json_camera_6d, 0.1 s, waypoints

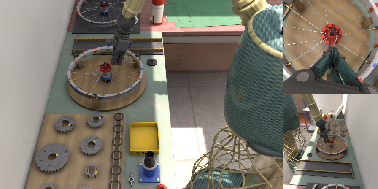R -128 -169 1579, -24 73 64, -31 -68 66, 1. Base. Camera 1130, 0 -70 -72
{"arm": {"position": [-0.128, -0.169, 1.579], "rotation": [-0.919, 0.036, -0.393, -0.311, -0.681, 0.663], "gripper": 0.001}, "base": [0.000, 0.000, 0.000]}

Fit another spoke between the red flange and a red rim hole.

{"arm": {"position": [-0.127, -0.168, 1.581], "rotation": [-0.919, 0.037, -0.393, -0.311, -0.681, 0.663], "gripper": 0.000}, "base": [0.000, 0.000, -0.001]}
